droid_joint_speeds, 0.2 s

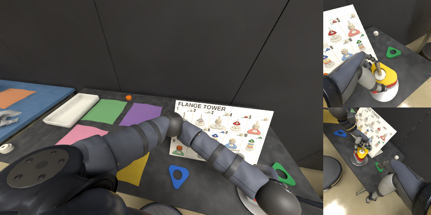R joints 50 110 -55 102 137 -68 -54, 350 -476 223, -12 12 -99, 71 70 -1, 96, tips 16 -12 123, 24 106 124, 7 106 125, -10 41 66, -22 39 59. L joints 71 -11 -94 98 26 -89 124, 404 -248 105, 6 -45 -89, -99 -11 -1, 58, tips 15 3 124, 15 -95 125, 6 -45 63, -10 -43 56, -22 -42 51. Torso joints 689. Base. Head 30 42. Camera 122 41 587, 64 37 -67, 50 -87 0

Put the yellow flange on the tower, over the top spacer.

[0.00, 0.00, 0.00, 0.00, 0.00, 0.00, 0.00, 0.00, 0.000, 0.000, 0.000, 0.000, 0.000, 0.000, 0.000, 0.000, 0.000, 0.000, 0.000, 0.000, 0.000, 0.000, 0.000, -0.02, -0.01, -0.02, -0.01, -0.02, 0.01, 0.01, 0.55, 0.000, 0.000, 0.000, 0.000, 0.000, 0.000, 0.000, 0.000, 0.000, 0.000, 0.000, 0.000, 0.000, 0.000, 0.000, 0.000, 0.000, 0.000, 0.00, 0.00, 0.00]
